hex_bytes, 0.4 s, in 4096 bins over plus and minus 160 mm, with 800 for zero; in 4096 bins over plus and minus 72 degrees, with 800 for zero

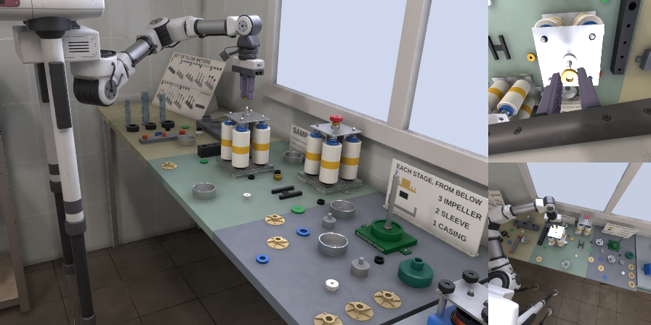R 22 326 1453, 1 100 -1, -63 1 78, 23. Base. Camera 588, 1 36 93, 100 -4 0

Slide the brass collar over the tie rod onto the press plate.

8037FE95C800800800D46800800800
